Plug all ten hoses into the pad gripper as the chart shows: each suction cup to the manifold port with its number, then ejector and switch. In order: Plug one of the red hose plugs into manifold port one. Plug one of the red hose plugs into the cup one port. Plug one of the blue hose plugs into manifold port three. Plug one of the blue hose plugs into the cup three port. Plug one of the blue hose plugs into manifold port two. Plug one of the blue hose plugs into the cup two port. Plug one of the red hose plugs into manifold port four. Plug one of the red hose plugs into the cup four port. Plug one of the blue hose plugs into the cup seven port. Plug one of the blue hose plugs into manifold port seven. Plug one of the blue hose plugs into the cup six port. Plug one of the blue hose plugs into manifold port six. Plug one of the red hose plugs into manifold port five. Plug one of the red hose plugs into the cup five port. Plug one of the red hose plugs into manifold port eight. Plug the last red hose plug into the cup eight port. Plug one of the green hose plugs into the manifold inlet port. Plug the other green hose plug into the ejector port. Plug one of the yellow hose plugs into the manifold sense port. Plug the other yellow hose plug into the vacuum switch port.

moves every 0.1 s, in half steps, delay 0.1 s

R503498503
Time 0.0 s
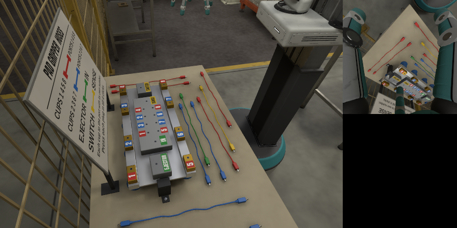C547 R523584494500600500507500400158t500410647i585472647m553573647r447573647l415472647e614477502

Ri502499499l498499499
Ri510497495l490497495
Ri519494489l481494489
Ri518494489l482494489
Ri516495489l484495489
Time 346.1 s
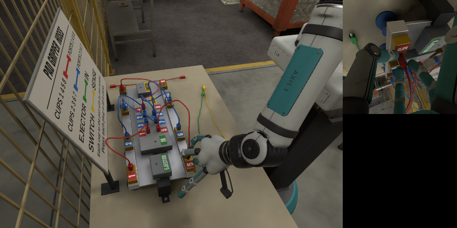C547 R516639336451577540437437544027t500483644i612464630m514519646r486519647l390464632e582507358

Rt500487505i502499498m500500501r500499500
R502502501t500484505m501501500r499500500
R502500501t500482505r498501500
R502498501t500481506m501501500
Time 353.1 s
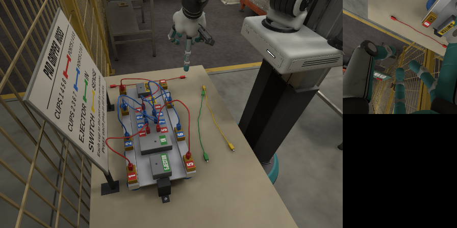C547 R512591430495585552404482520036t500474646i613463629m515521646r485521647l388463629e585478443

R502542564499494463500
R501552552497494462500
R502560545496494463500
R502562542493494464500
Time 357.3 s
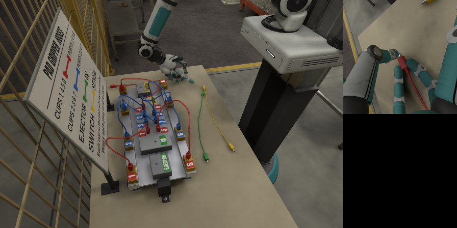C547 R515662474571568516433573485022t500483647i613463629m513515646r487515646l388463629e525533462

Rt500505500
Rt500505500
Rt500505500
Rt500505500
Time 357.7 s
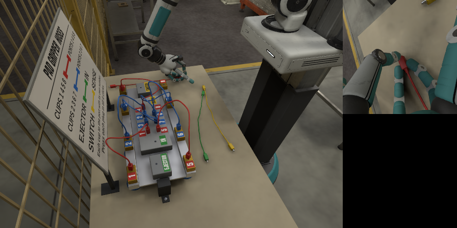C547 R515662474571568516433573485018t500489647i613463629m513515646r487515646l388463629e525533462

Rt500505500
Rt500501499i499500500m499502500r501502500
Rt500501498m498501500r502500500l500500501
Rt500498499m497500500r503500500
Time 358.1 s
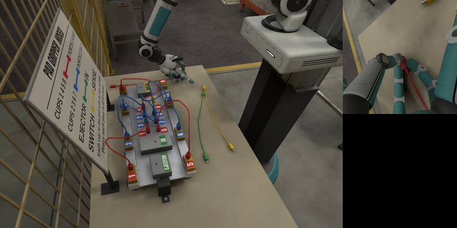C547 R515662474571568516433573485014t500494646i612463630m513514645r487515646l388463629e525533462

Rt500495500i503499497m496499501r504498501
Rt500492501i504499496m495497501r505498501
R504498501i504499496m495498501l498500498
R504494501i504499496m495498500r506499500
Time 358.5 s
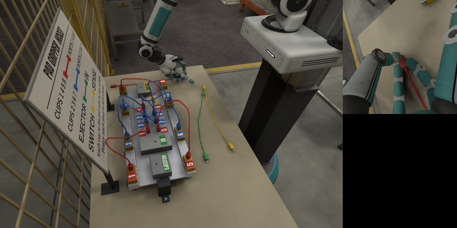C547 R515663474571568516433573485016t500488646i610464632m513512647r487512647l389464631e525533462

R502490501m494499499r506499499
R502478501i504499496m493499498r507498498l497499497
R502464501m492499498r508498498
R503452500r508498497
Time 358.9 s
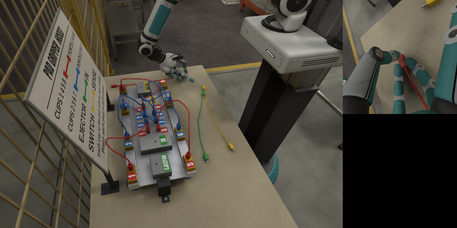C547 R515659474571568516434573485017t500486646i610464631m513512648r488512648l389464631e525532462

R503450500m491498497r509498497
R502468501m490498496r510498496l498499498
R502488501m489498496
Rm489498496r511498496
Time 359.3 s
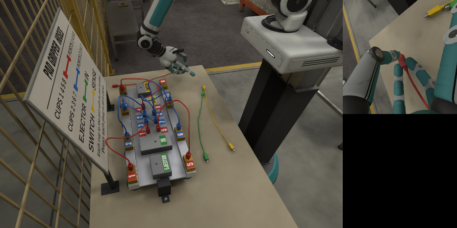C547 R516652474571568516433573485016t500486646i610464631m512512648r488512648l388464630e528525462

Rm488498496l500500499
Rr512499495
R503492503m487498495r513499495
R506478502500500503500m486498495l497499497
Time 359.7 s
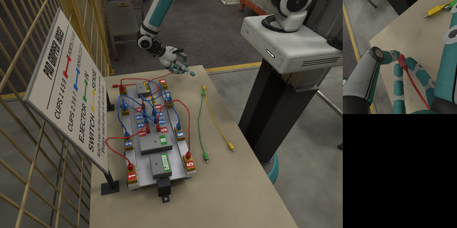C547 R515651474572568516434573485016t500486646i610464631m512512648r488512647l390464632e528525462

R511456506499502504500m486498494r514498495l496499496
R516430508501502506500m485498494
R520410511501504508500r515498494
R522396510501504511500m484498494r516498494
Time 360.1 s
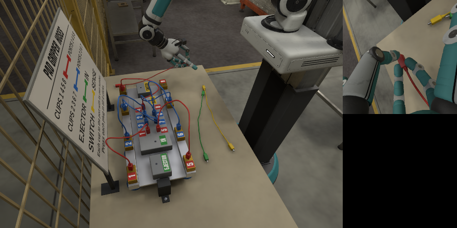C547 R518641475569570516431571486016t500486646i610464631m512512647r488512647l390464632e533516462

R524390512499504514500
R524392512495504516500m483499494r517498494
R524396512488504518500m483499493
R524402512482504522500m482499493r518498493
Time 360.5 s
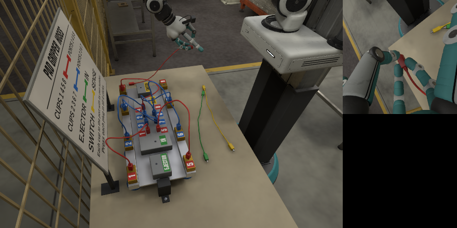C547 R522618477561579512422562486016t500486646i610464631m512512647r488512647l390464632e550496463

R522412510478502524500m482498493r519498493
R522422502475498524500m481498493
R523438488474492523500r520498492
R524456470475486518500m480498492
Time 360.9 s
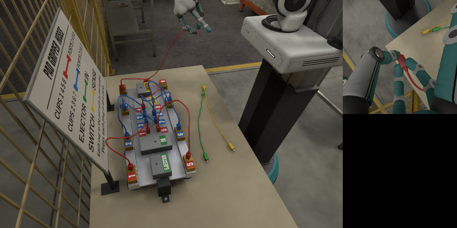C547 R526601478545589498413543478016t500486646i610464631m512512647r488512647l390464632e573481464

R528474453476482514500r521498492
R529486439476476511500m479497491
R531494433476472511500r521497491
R531496433476472511500m478497491r522497491
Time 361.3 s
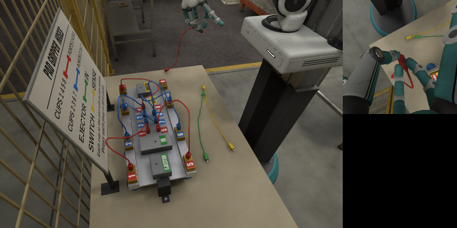C547 R532596466536592488414528458016t500486646i610464631m512513647r489513648l390465632e587476461

R531496433477472510500
R529496433478470511500m477496490r523497490
R529496433477470512500
R530496434478470511500m476496490r524496490
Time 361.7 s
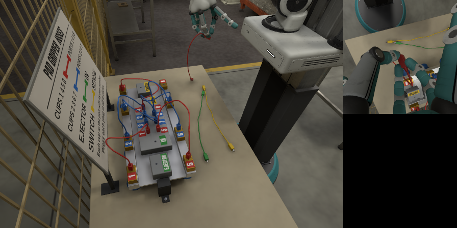C547 R537595451532593481424513436016t500486646i610464631m511512647r489512647l390465632e596474459

R529496436478470511500r524496489
R526498436478470511500m475496489r525496489
R528498437480470512500
R528496437480470512500m474496488r526496488
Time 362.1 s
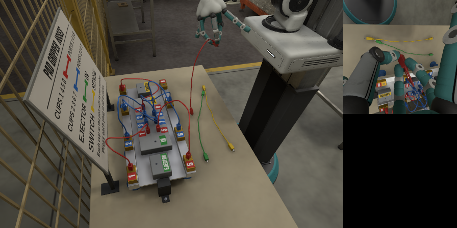C547 R543595437529592474440496420016t500486646i610464631m511512648r489512648l390465632e603474458

R526496439480468512500
R526496439480468512500
R525496438480468512500m473495487r527495487
R526496439480468509500
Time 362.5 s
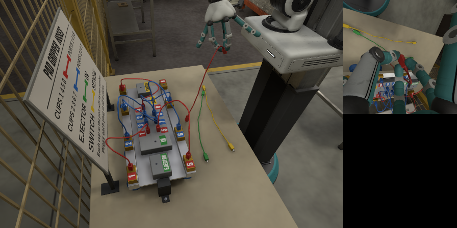C547 R548594422527591468462480410016t500486646i610464631m511512648r489512648l390465632e608474458

R526498439480470509500m472495486r528495486
R524498439481470510500
R516500446481472510500m471495486
R501506457480478509500r529495486
